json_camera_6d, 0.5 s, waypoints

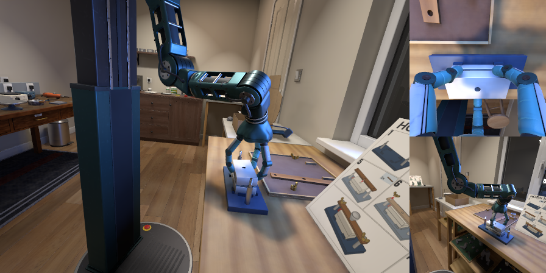R 130 97 572, -9 96 28, -53 19 -83, 69, tips 0 -40 152, 34 20 152, -42 24 153. Base. Camera 309, 9 -95 -29
{"arm": {"position": [0.130, 0.097, 0.572], "rotation": [0.843, 0.218, -0.491, -0.530, 0.193, -0.825], "gripper": 0.069, "thumb": [0.000, -0.040, 0.152], "index": [0.034, 0.020, 0.152], "middle": [-0.042, 0.024, 0.153]}, "base": [0.000, 0.000, 0.000]}

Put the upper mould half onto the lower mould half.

{"arm": {"position": [0.132, 0.098, 0.571], "rotation": [0.843, 0.220, -0.491, -0.531, 0.194, -0.825], "gripper": 0.054, "thumb": [0.000, -0.036, 0.151], "index": [0.028, 0.016, 0.151], "middle": [-0.028, 0.016, 0.151]}, "base": [0.000, 0.000, 0.000]}
